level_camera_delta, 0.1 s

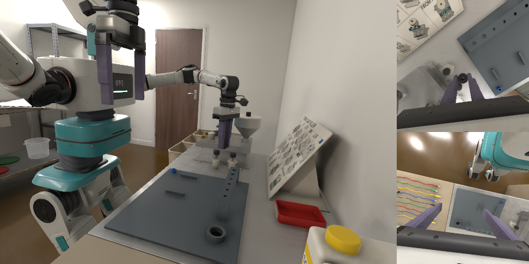R -177 47 511, 0 100 0, 23 0 97, 128. L 124 259 846, 0 100 0, -70 0 -72, 28. Base. Camera 394, 1 24 97, 100 -6 0

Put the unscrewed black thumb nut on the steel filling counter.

R500500500 L500532497500552500472
